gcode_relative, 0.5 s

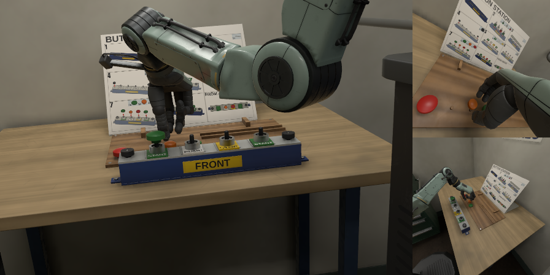R 619 236 55, 0 0 -100, 89 -46 0, 34, tips 19 30 149, 31 83 150, 8 82 150, -13 49 80. Base. Camera -371 326 331, 94 -16 -29, -19 -98 -7

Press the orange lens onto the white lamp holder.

G91 G1 X12.3 Y2.4 Z-31.8 A0.0 B0.0 C0.0 S23.4
M100 (thumb) -0.1 6.3 -0.1
M100 (index) 0.0 -4.2 0.0
M100 (middle) 0.0 -5.2 -0.1
